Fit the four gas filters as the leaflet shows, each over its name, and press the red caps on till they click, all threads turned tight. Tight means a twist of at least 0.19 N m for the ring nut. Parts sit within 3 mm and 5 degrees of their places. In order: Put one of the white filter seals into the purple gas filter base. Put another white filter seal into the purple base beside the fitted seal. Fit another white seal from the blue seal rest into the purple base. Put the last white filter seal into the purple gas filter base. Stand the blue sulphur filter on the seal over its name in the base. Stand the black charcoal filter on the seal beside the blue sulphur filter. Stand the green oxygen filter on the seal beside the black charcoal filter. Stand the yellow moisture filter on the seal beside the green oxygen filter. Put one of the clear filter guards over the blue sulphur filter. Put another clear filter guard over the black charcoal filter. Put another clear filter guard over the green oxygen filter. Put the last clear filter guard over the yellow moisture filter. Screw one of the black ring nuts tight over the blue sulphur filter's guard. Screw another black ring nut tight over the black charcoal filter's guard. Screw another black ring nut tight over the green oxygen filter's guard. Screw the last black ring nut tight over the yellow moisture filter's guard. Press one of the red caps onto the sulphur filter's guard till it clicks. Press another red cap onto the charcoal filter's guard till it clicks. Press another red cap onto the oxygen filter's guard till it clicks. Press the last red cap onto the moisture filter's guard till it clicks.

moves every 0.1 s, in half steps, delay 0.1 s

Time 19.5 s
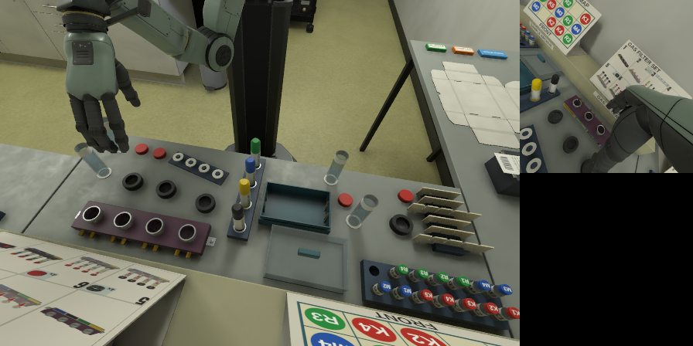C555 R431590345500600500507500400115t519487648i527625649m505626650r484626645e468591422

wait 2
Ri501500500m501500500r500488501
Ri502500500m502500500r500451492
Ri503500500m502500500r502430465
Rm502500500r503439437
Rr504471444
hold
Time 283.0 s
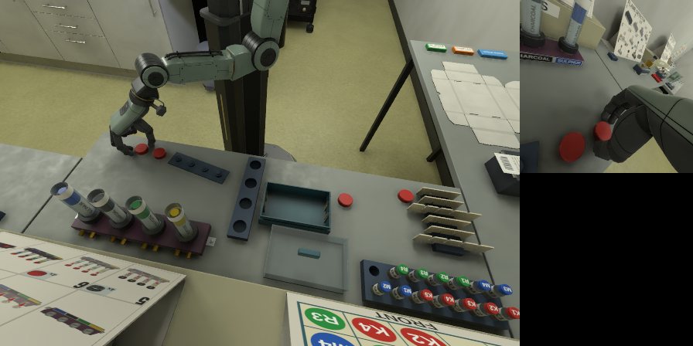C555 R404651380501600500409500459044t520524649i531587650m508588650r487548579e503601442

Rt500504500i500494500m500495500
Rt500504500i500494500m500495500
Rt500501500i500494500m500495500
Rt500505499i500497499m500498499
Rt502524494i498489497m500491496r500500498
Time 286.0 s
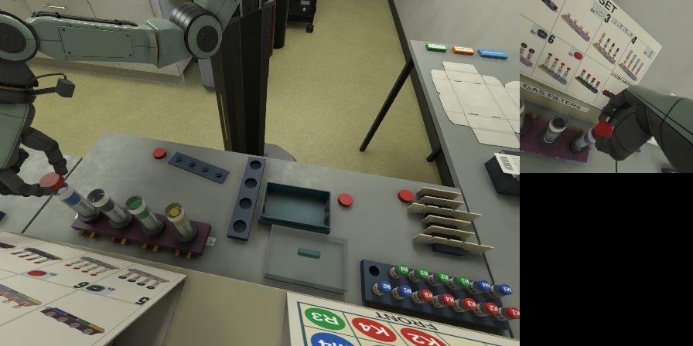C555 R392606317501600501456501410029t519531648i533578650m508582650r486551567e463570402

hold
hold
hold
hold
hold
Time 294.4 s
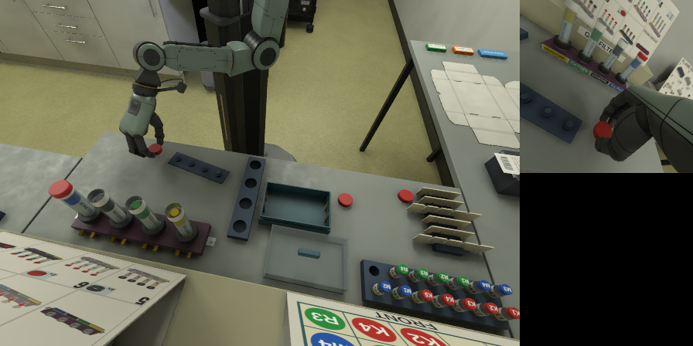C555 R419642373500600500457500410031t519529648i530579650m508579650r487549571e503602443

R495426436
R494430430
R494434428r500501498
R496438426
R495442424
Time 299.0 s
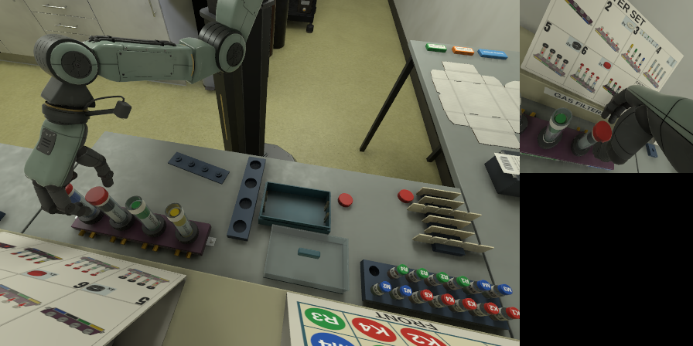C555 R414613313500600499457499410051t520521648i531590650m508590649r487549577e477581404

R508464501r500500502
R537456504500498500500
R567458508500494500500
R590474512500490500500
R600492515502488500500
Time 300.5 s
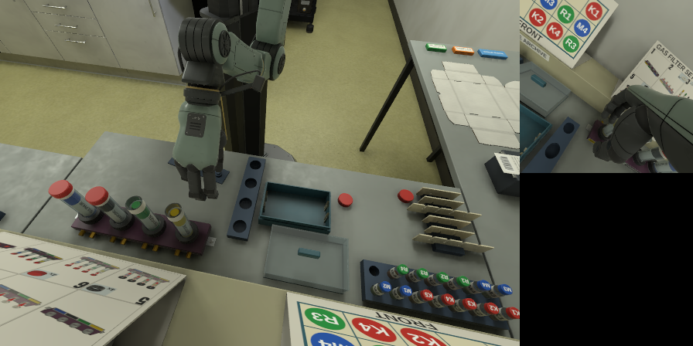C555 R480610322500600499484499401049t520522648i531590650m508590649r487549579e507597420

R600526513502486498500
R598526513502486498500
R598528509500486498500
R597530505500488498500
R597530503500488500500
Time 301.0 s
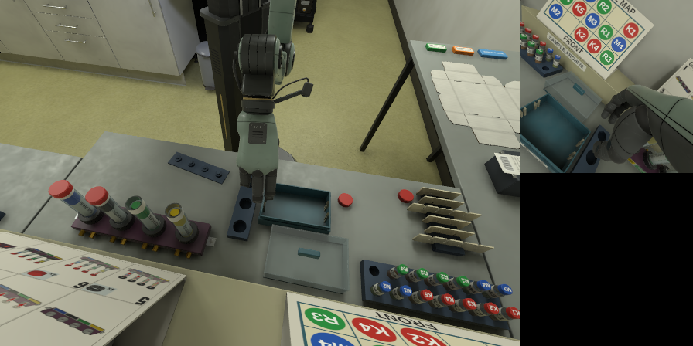C555 R508617325500600499497499400049t520522649i531590650m508590649r487549579e516601430

R597532501500486500500
R597532501500486498500
R597534505500486498500
R596536511500486498500
R594536513500488498500
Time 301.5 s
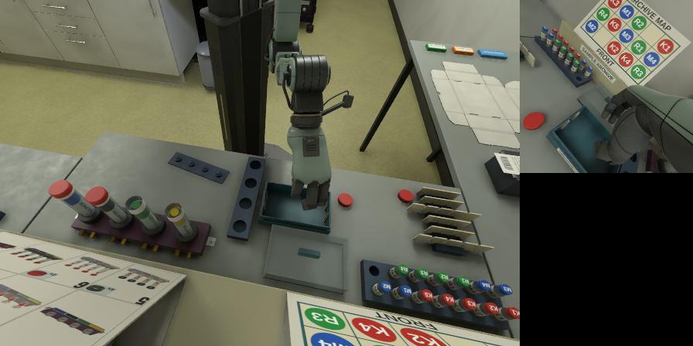C555 R535627326499600500509500400049t520522648i531590650m508590649r487549579e521602435

R593540518500488498500
R589544520500486500500
R583548523500486500500
R577550521500488498500
R556548518500492498500
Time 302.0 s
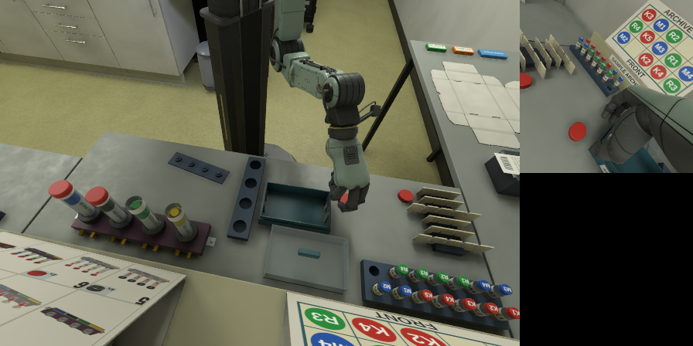C555 R560639331499600500522500402049t520522649i531590650m508590649r487549579e524603439

R534540512
R513522507
R502508502
hold
hold
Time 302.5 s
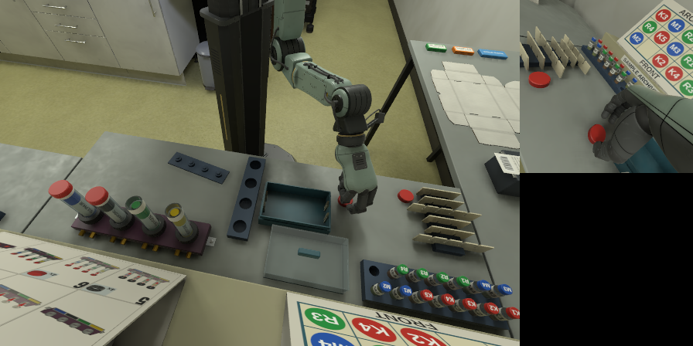C555 R566646334499600500524500403049t520522649i531590650m508590649r487549579e525603441

R500508500
R500518500
R500522502500498498500
R500520502t500501500i500499500
R500516500t500505500i500496500m500496500
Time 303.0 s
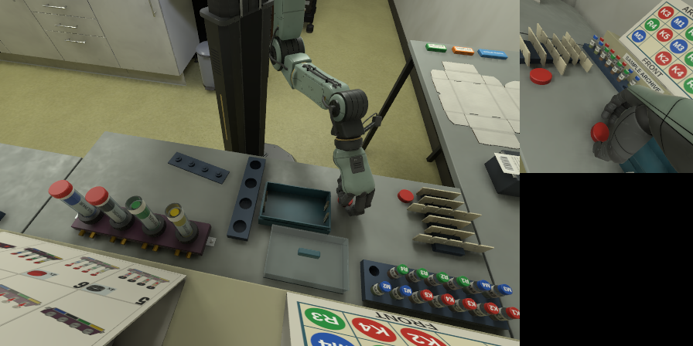C555 R566650334500600500525500403049t520522649i531590650m508590649r487549579e524603442

R500512500i500496500
R500508500t500504500i500495500m500496500
R500504500t500504500i500496500m500496500
Ri500496500m500496500
Rt500504500i500496500m500496500
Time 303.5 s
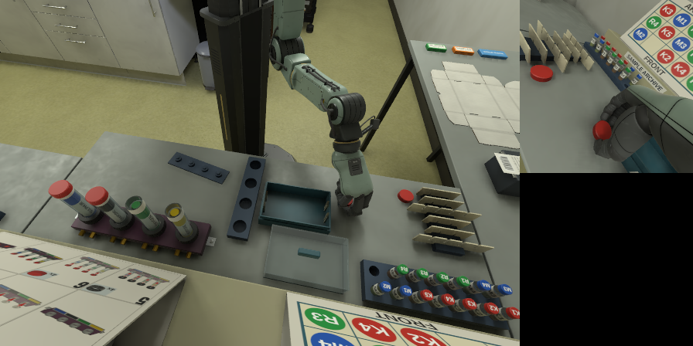C555 R566652334500600500525500403039t520526649i531584650m508585649r487549579e524603442

Rt500505500i500496500m500496500
Rt500501500i500501500m500496501
Ri500501500m500496501
Rt500510498i500496499m500498499
Rt502528493i499486497m500490496r500500497
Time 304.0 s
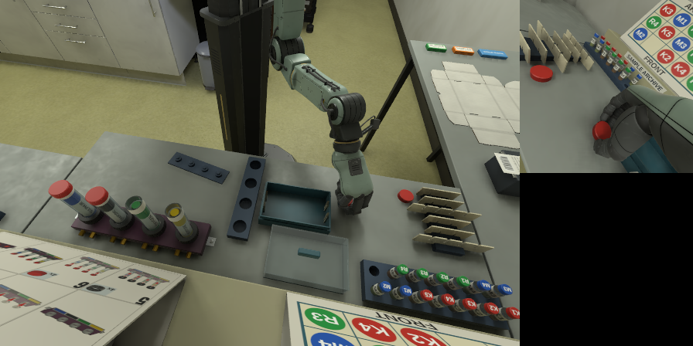C555 R566652334500600500525500403036t520526649i531583650m508580650r487549579e524603442

Rt504544484i498479494m499483492
R502500500t505547481i497477493m499479491r500500496
R506484497t505546481i496476492m499478490r500500497
R507460493500502500500r500500497
R490436483500506500500i496475491r500500497
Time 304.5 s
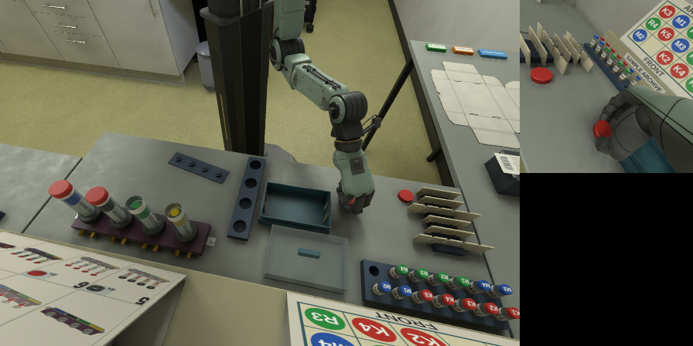C555 R567649334500600500525500403030t519531648i532581650m507580649r487549575e524603442

R465424474500512500500r500501497
R439430475500514500500
R419440475500514500500r500501497
R409450478502514500500
R405456481502516502500t506544481i495475491r500501497
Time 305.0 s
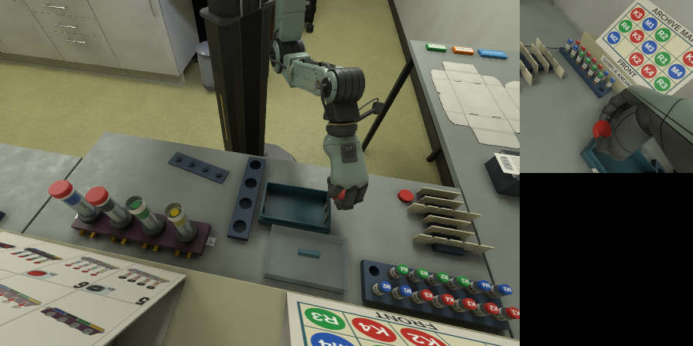C555 R552631327501600500513499401030t519531648i533581650m507580649r487550570e525602436

R403460481500516502500
R403462481500514502500
R401464483500514502500r500501499
R399466483500516502500
R399468483500516500500
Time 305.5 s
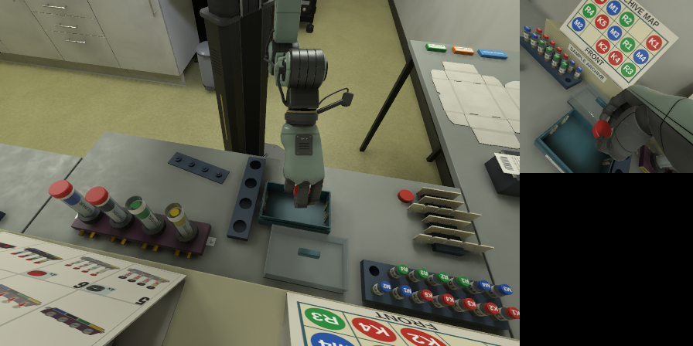C555 R525620322501600500499500400030t519531648i532581650m507580649r486551568e521601430

R399470483500516502500
R399472483500516502500
R399472483500514502500
R399474483500514502500
R397476483500516502500
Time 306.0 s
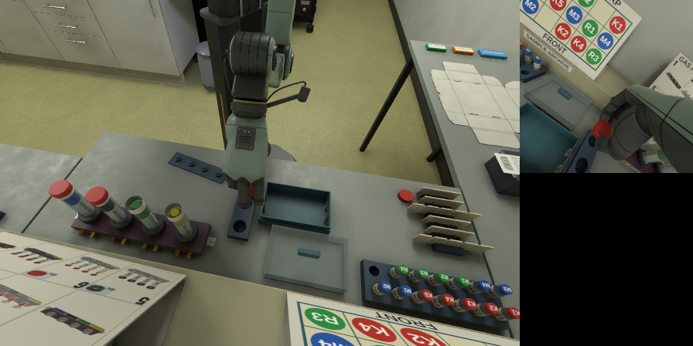C555 R497612318501600500485500401030t519531648i532581650m507580649r486552568e514599422

R398476485500516502500
R398478485500516500500
R398480485500516500500t507544482i495474491
R396482486500514502500
R396484486500514502500
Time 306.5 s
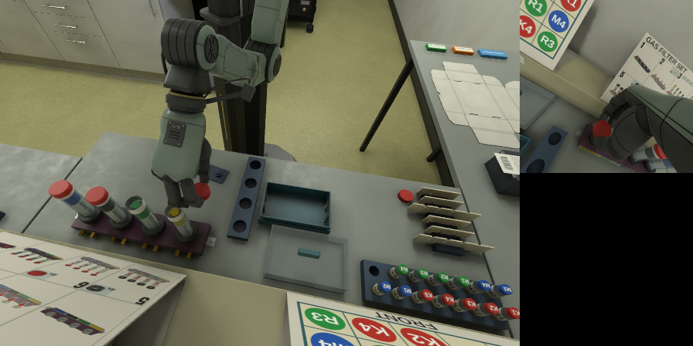C555 R468606313501600500470501405030t520531648i531581650m507579649r486552568e503594412

R398488485498516502500
R398494485498516502500
R402500487500514502500
R422512491500508502500
R449520494498504502500
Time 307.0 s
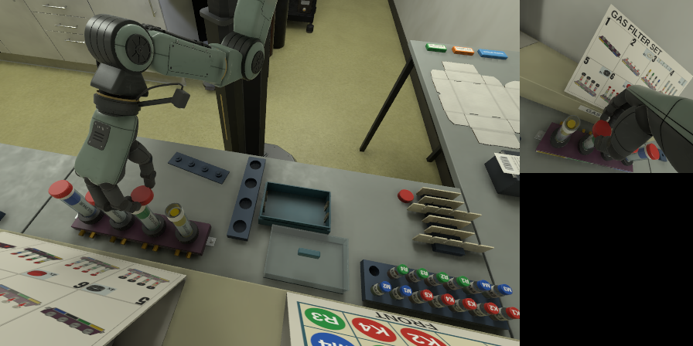C555 R440605309501600501458501409030t522531648i530582650m507579649r486552568e490586404

R477514497
R496504498t503545482
R502500500
hold
hold
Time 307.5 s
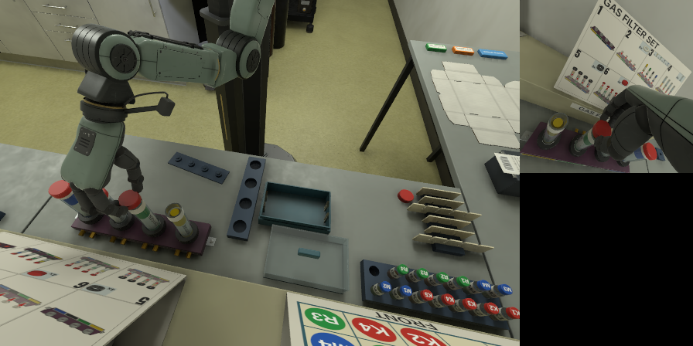C555 R435607309500600500457500410030t521530648i530581650m507579649r486552568e487585403

hold
R502508504498500498500
R503516506496500498500
R500522504
R498522502
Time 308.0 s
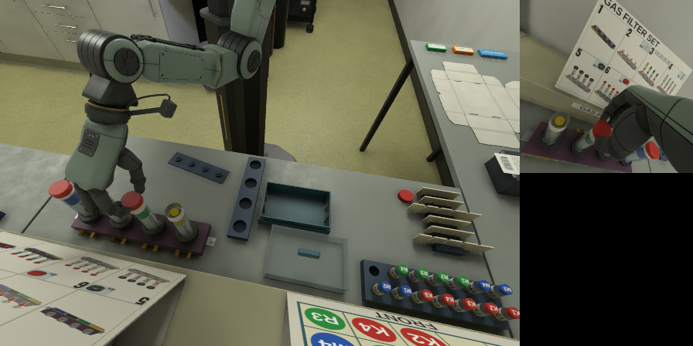C555 R436609309501600498457499410030t521530649i530581650m507579649r486552568e488586405

R500524502
R500524500t503545482
R502528502
R502534502
R500536500t505546481i498475492
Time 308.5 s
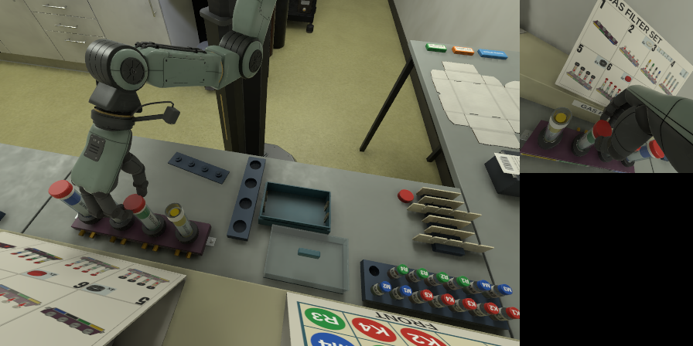C555 R436613309501600497457497410030t520531648i530581650m507579649r486552568e489587406

hold
hold
hold
R504522502
R504514502
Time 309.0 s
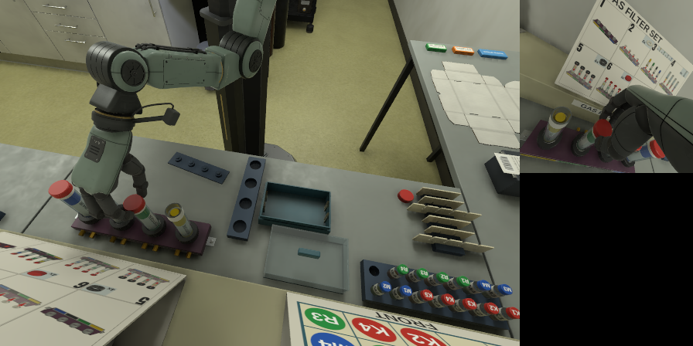C555 R435613309501600497457497410029t520531648i533581650m507578648r486552568e489587406

R502506500
R502500500t503535488i496482495m500485495
R502498500500500500500t501513497i499494498m500495498
Rt500499500i500500499m500500499
R500498502i500501500m500500499
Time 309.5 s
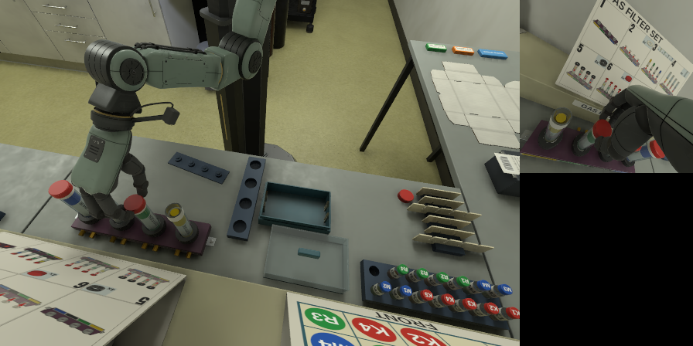C555 R436613309501600497457498410031t520530649i533582650m507579649r486552568e489587406

Rm500500499
Rt500500499i500501500m500501500
Rt500498500i500502500m500502500
R500500500t500494500i499506500m500507501r500499503
Rt500492500i498509500m501513501r500499506
Rt499495500i498506500m501510501r500499506
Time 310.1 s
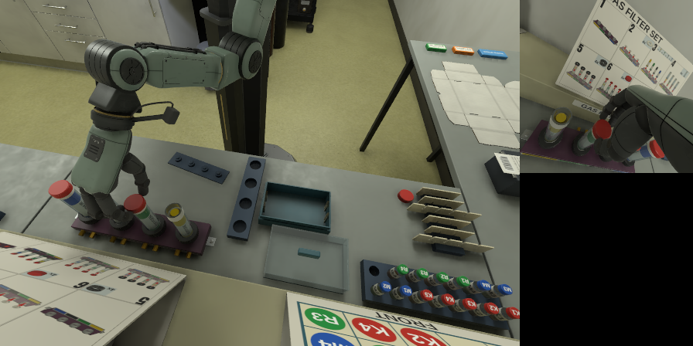C555 R436613309501600497457498410039t520526648i533585650m507582648r486551568e489587406

Ri499502500m501504501r500499507
R500496500t500501500i500499500m500499501r500499506
R502478502t500501500r500498505
R510460503i500499500m500499500r500499503
R539452506500502500500
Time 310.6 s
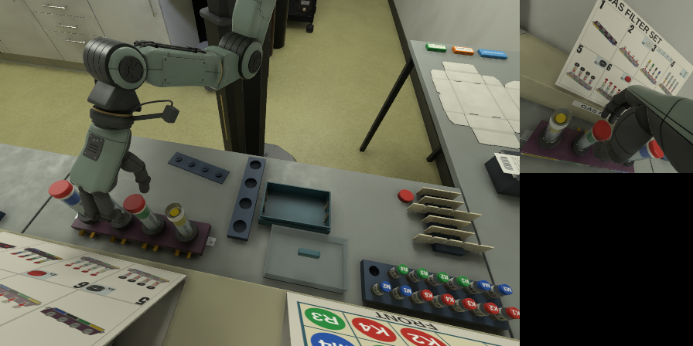C555 R436611309501600497457498410050t520521648i531591650m508591650r487549578e489587406

R572452510502504500500
R594468513502506500500
R604486514502506500500
R608498514502506498500
R610504508502508498500
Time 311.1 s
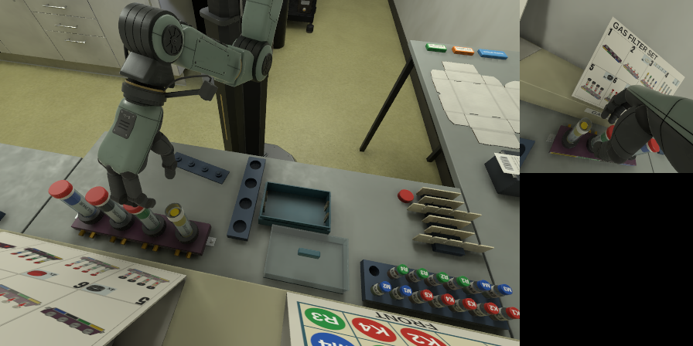C555 R455601312500600498453498412049t520522648i531590650m508590650r487549580e498590407

R608510494502508500500
R607512482502506500500
R604514476500506498500
R604516476500506498500
R604516478502506500500
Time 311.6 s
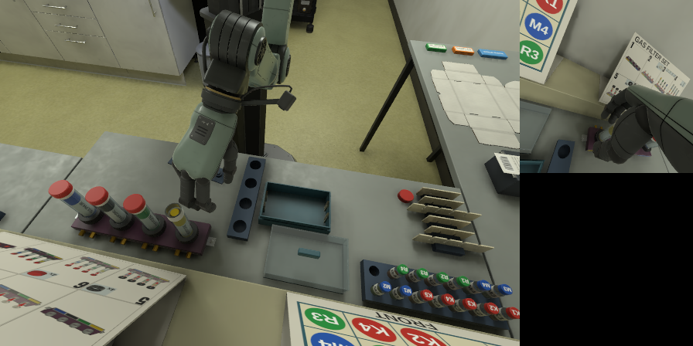C555 R484603310501600498447499415049t520522648i531590650m508590650r487549580e511594410

R605516482502508500500
R605518488500508498500
R606520492500506498500
R606520496502506500500
R604518498500506500500
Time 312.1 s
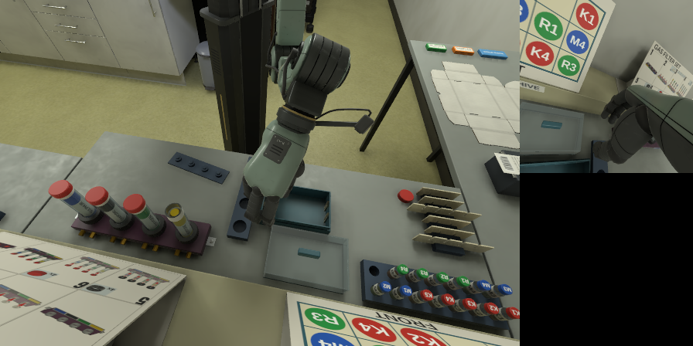C555 R514608306501600499441499419049t520522648i531590650m508590650r487549580e523594408

R603520502500506500500
R604522508500508500500
R604522512500508498500
R605522516502506498500
R603522520502506500500
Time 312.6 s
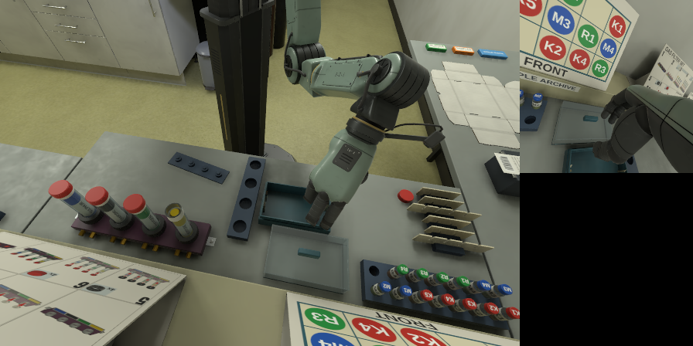C555 R543614307500600499435499424049t520522648i531590650m508590650r487549580e535593408

R601524525500506500500
R600526527500506500500
R598528531502508500500
R597528535502508498500
R593530538500506498500
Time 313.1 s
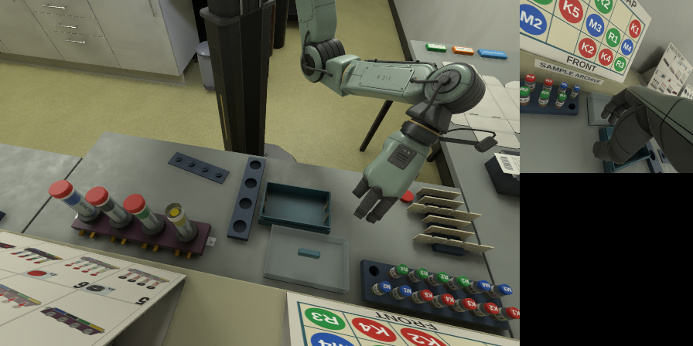C555 R571621314500600499430499429049t520522648i531590650m508590650r487549580e547590409

R591532542500506500500
R590534546502506500500
R586538549502506500500
R582542549502508498500
R578550549502508498500
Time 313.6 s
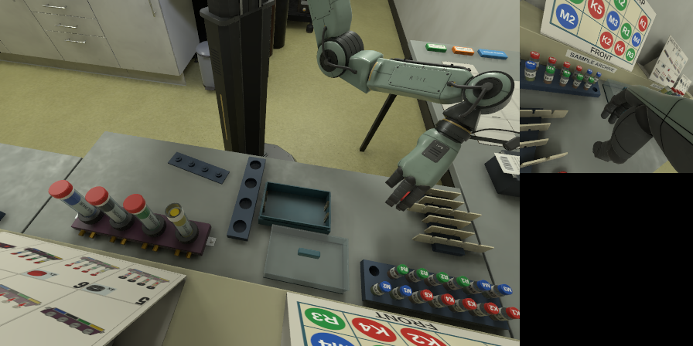C555 R597631326499600500425499433049t520522648i531590650m508590650r487549580e558587412

R570554546500506500500
R548552537
R529542523
R511524511502500498500
hold
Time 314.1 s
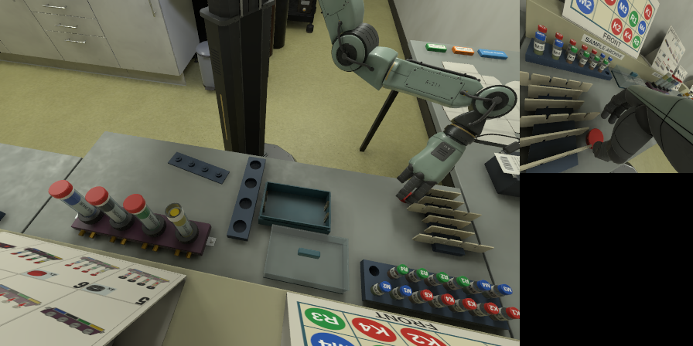C555 R613644337499600500422499437049t520522648i531590650m508590650r487549580e567584414

R500500498
hold
hold
R498510502
R496520502
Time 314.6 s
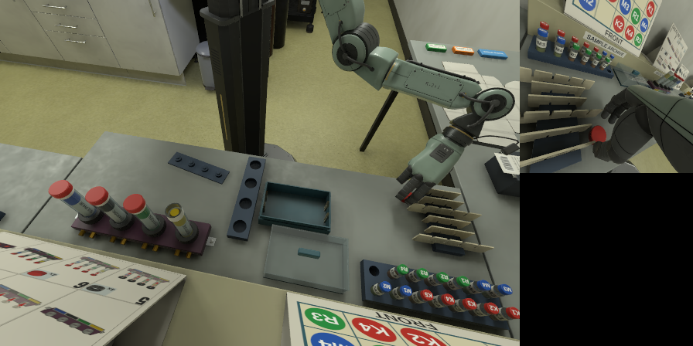C555 R613645338500600500422500437049t520522648i531590650m508590650r487549580e567584414

R496524502
R500522502t500501500i500498500m500498500
R500518502t500504500i500495500m500495500
R500512500i500495500
R500508500t500504500i500495500m500495500
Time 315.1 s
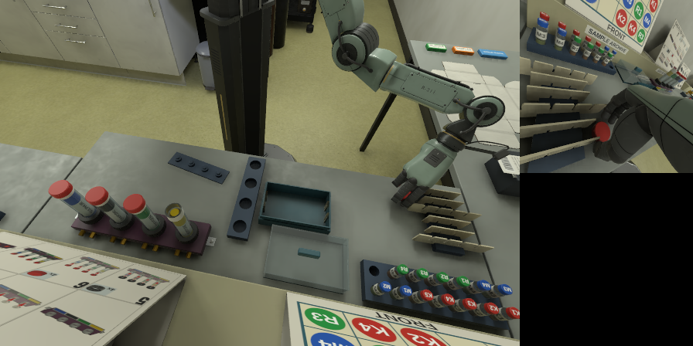C555 R613651338500600500422500437046t520523648i531588650m508588650r487549580e567584414

R500504500t500504500i500495500m500495500
R500504500i500495500m500495500
Rt500504500i500494500m500495500
Rt500499500i500494500m500495500
Rt501508499i499495499m500496499
